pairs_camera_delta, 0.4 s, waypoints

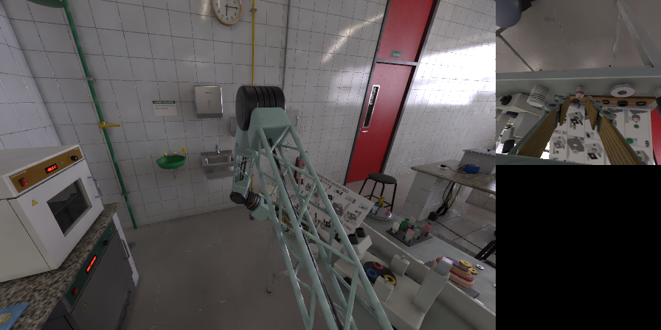R 221 339 911, 77 59 24, -3 -34 94, 42. Base. Camera 713, 0 -93 -37

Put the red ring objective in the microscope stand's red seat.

position x=+12 y=-19 z=-7 rotation rx=-5.8 ry=-4.3 rz=+22.6 | base forward=+0 left=+0 turn_left=+0.0
